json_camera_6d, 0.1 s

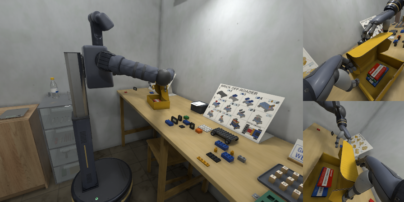R 123 -124 1277, -3 80 60, 1 -60 80, 96, tips 15 -13 123, 20 105 124, 4 106 125, -12 107 122, -28 104 102. L 21 -148 1443, 14 99 -8, -98 15 10, 26, tips 15 -26 124, 21 -67 125, 4 -68 125, -12 -68 122, -27 -69 110. Base. Camera 477, 3 -95 -32
{"right": {"position": [0.123, -0.124, 1.277], "rotation": [-1.000, -0.026, -0.009, 0.008, -0.599, 0.801], "gripper": 0.096, "thumb": [0.015, -0.013, 0.123], "index": [0.020, 0.105, 0.124], "middle": [0.004, 0.106, 0.125], "ring": [-0.012, 0.107, 0.122], "little": [-0.028, 0.104, 0.102]}, "left": {"position": [0.021, -0.148, 1.443], "rotation": [-0.106, -0.065, -0.992, -0.985, 0.145, 0.096], "gripper": 0.026, "thumb": [0.015, -0.026, 0.124], "index": [0.021, -0.067, 0.125], "middle": [0.004, -0.068, 0.125], "ring": [-0.012, -0.068, 0.122], "little": [-0.027, -0.069, 0.110]}, "base": [0.000, 0.000, 0.000]}

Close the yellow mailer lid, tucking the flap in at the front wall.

{"right": {"position": [0.105, -0.113, 1.278], "rotation": [-0.998, -0.016, -0.061, -0.036, -0.641, 0.767], "gripper": 0.096, "thumb": [0.015, -0.012, 0.124], "index": [0.021, 0.106, 0.123], "middle": [0.004, 0.107, 0.126], "ring": [-0.012, 0.107, 0.122], "little": [-0.029, 0.104, 0.102]}, "left": {"position": [0.009, -0.135, 1.439], "rotation": [-0.107, -0.066, -0.992, -0.985, 0.144, 0.096], "gripper": 0.027, "thumb": [0.015, -0.026, 0.124], "index": [0.021, -0.067, 0.125], "middle": [0.005, -0.067, 0.125], "ring": [-0.012, -0.068, 0.122], "little": [-0.027, -0.070, 0.110]}, "base": [0.000, 0.000, 0.000]}
